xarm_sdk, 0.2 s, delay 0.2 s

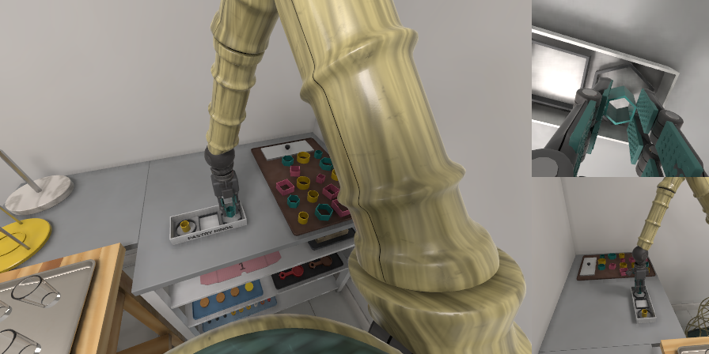R 634 -114 903, -2 0 -100, -10 -100 0, 29. Base. Head -24 41. Camera 127 -35 1479, 69 -31 -66, -41 -91 0
arm.set_servo_cartesian([633.9, -114.4, 902.5, 179.8, 1.0, -5.6])
arm.set_gripper_position(218)
base.move(0.0, 0.0, 0.0)
head.move(-23.9, 41.0)

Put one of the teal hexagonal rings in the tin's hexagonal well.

arm.set_servo_cartesian([634.4, -114.9, 893.8, 179.8, 0.9, -5.6])
arm.set_gripper_position(190)
base.move(0.2, 0.0, 0.0)
